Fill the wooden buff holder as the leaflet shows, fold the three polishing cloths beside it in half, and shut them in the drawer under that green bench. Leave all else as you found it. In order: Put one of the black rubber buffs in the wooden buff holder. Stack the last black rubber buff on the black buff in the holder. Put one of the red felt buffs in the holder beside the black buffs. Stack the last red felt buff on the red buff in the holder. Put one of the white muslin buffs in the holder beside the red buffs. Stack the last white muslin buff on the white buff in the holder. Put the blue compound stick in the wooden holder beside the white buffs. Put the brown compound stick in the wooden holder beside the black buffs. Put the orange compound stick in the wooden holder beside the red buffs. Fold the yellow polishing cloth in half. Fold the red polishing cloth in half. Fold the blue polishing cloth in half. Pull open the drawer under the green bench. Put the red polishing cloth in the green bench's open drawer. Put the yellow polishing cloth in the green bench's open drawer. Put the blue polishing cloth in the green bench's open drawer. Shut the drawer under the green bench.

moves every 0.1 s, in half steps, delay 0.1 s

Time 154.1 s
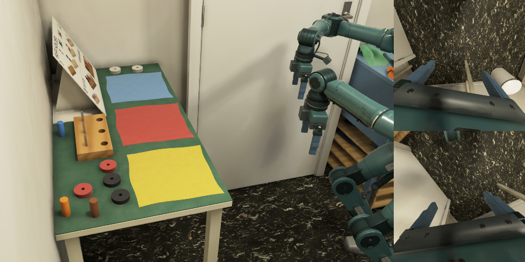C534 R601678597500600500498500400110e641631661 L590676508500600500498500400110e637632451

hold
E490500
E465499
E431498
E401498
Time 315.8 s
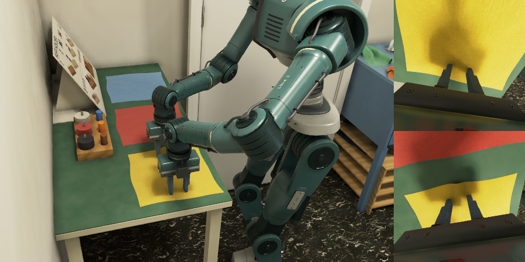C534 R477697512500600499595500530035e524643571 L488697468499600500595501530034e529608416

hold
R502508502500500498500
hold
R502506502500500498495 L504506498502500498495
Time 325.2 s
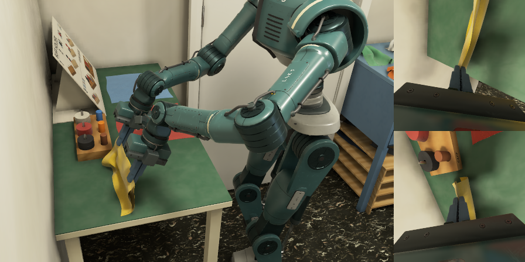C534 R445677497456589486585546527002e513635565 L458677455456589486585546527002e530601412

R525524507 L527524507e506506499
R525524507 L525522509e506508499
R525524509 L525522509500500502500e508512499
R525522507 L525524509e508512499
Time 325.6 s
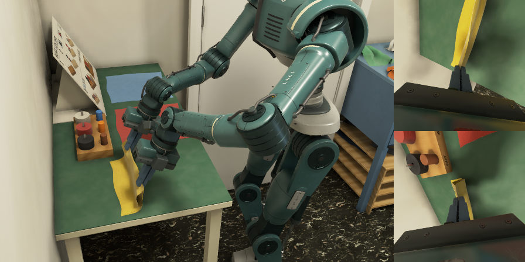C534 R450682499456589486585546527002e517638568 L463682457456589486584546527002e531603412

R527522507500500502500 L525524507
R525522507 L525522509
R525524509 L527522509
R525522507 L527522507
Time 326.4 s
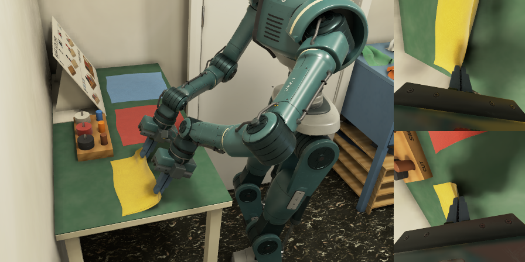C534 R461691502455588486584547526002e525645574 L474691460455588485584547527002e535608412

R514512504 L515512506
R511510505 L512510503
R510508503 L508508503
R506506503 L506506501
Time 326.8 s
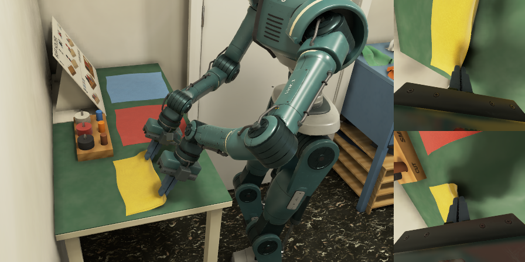C534 R464693503455588486584547526002e527646576 L477693461455588485584547527002e536610412

R502502500
L500500500
hold
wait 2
R500500500500500502516 L500500500500500500516
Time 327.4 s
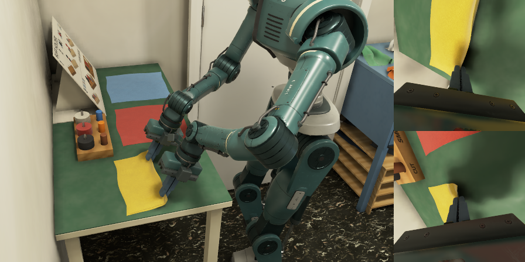C534 R464694503455588486584547526002e527646576 L477694461455588485584547527002e536610412

hold
hold
hold
hold
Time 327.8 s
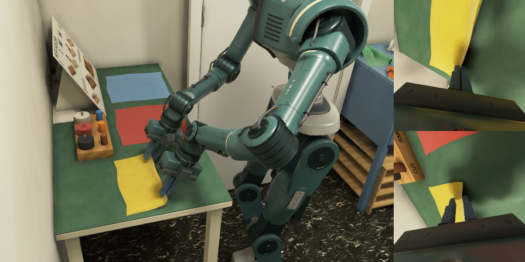C534 R464694503454588486584548526018e527646576 L477694461455588485584547527004e536610412

hold
hold
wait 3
R504494500500500498500 L506494501
R510486503 L510486503500500498500
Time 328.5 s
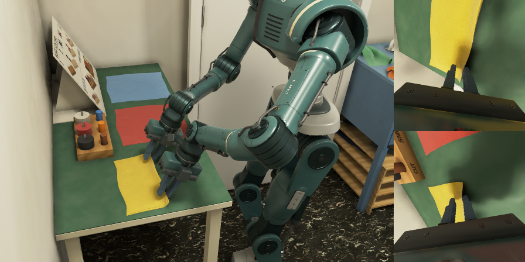C534 R464694503455588486584548526018e527646576 L477694461455588485584547527018e536610412

R517478506500500498500 L515478506
R521474509500500496500 L519474508502502496500
R520470519501500492500 L520468519503502494500
R516470534503500490505 L516468532503500492505
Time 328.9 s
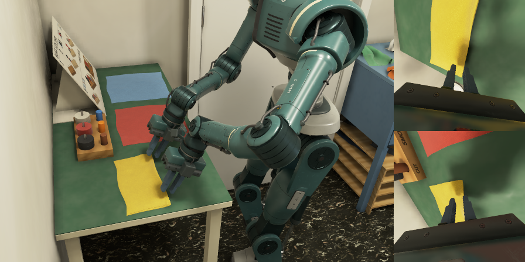C534 R468689505457589486585545527018e528647579 L481689463457589487585545527018e537608410

R504478553503500490500 L506478551503500490500
R492488568503500488506 L494488568503500488503
R487494573504500486500 L487494573502500486500e444510550
R485496573503500488504 L485496573503500488503
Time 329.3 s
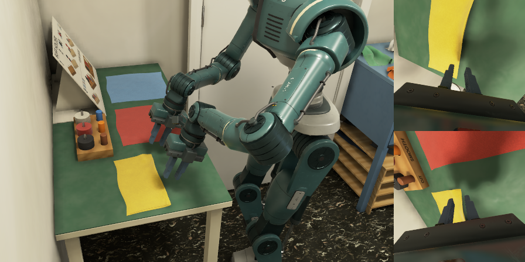C534 R468685517464593488588538528025e527646587 L482684475464593489588538528026e529609417

R483496573503500488500 L485496573503500488500
R483496574505500489503 L483496573503500488504
R483496573505500489500 L483496573503500488500
R485498573503500488503 L483496572503500488503
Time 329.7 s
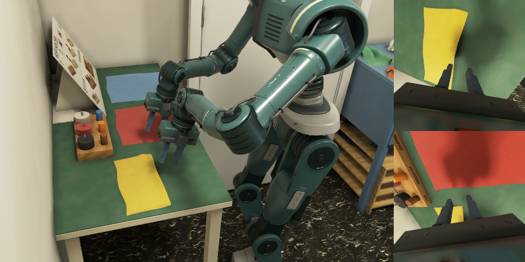C534 R465684533472596491591529529032e525644597 L478684490472596491591529529033e519612430

R485496573503500488500 L485496573503500488500
R485496573503500488503 L485496575505500489503
R483496573503500488500e496488532 L485496573505500489500
R483496574503500488504 L483496573503500488503
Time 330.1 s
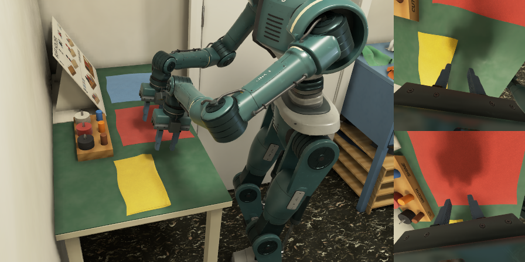C534 R462683549481598493593520530038e524642605 L475683506481598494593520530039e512614443

R485498575503500488500 L483496573503502488500
R483498573503500488503 L485496573503502490503
R483496573503500488500 L485494573503500490500
R485494575505500489503 L483494573505500489504
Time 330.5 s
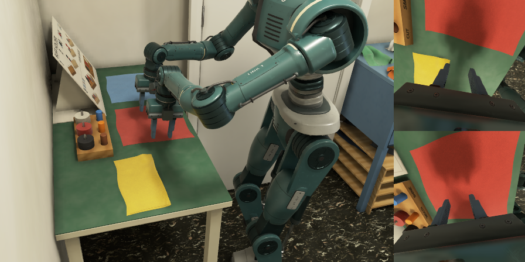C534 R458682565490599496595511530045e523638613 L471682522489599496595511529045e508614459

R485496575505502489500 L483496573505500489500
R485500571503502488500 L485500571503500488500
R489514555503500490500 L487512557503500492500
R493526539503500494500 L489524539502500496500
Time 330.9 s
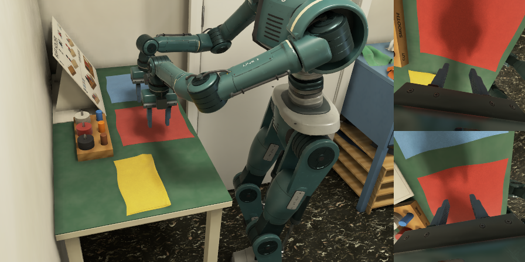C534 R455682580498600499595502530048e521634618 L468682537499600499595502530049e506613476

R498530520 L494532519
R499528508 L497530506
R500524500 L498524500500500500500
R500518498 L498516498
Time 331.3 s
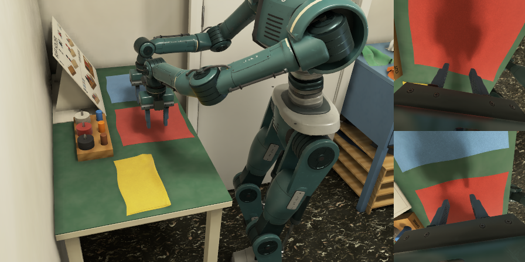C534 R454688584500600500595500530048e521634618 L467688541500600500595500530049e508615481

hold
R502502500 L500502500
hold
hold
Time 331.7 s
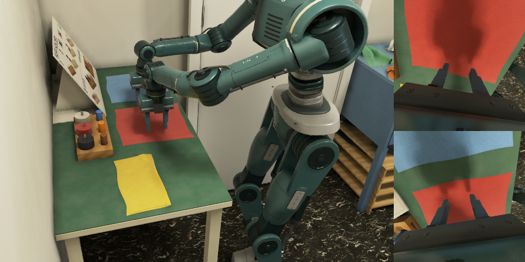C534 R454690584500600500595500530048e522635617 L466690540500600500595500530049e508615482

hold
R500502500 L500502500
R500506500500500498500 L500506500
R502510500 L500510500
R502512500 L500512500
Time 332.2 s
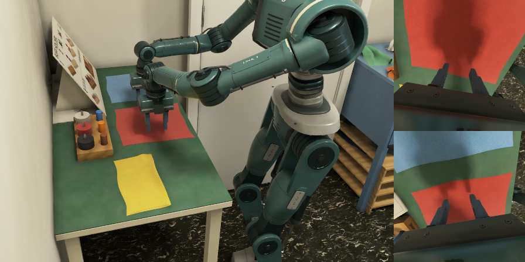C534 R454691584501600500595499530048e521635617 L466691541500600500595500530049e508616482

R502516500 L498516500
R502520500 L500520500
R504516502 L500518500
R502512502 L498512500
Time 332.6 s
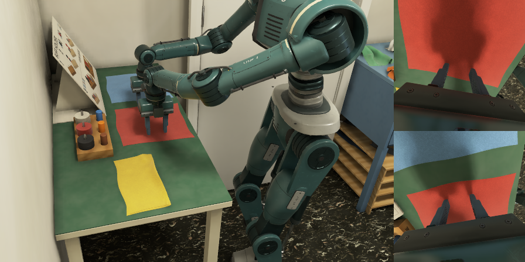C534 R455695584501600500595499530048e522636617 L466695541500600500595500530049e509617484

R500508502 L498508500
R500506500 L500506500
hold
hold
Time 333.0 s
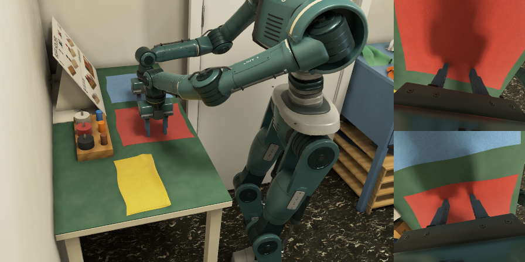C534 R455696584501600500595499530048e522636616 L466696540500600500595500530049e510617485

hold
R500502500 L500502500
R500504500 L500504500
R500506500 L500506502
R500506500 L500506502
R500506500 L500506500
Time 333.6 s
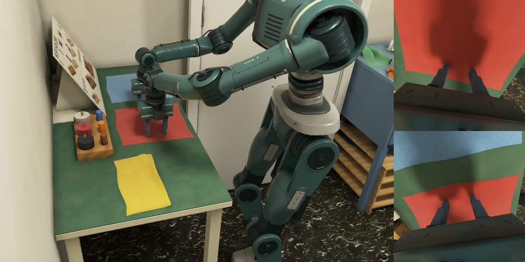C534 R455697584501600500595499530048e522636616 L466697541500600500595500530049e510617485

R500508500500500500503 L500506498
R500508500500500500503 L500508500
R500508500
R500508500500500498497
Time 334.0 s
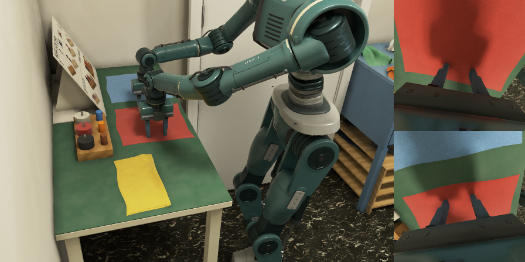C534 R455697584500600500595500530051e523636616 L466697541499600500595501530049e510617486

hold
hold
hold
hold
R500508500500500498497 L500508498502500498496
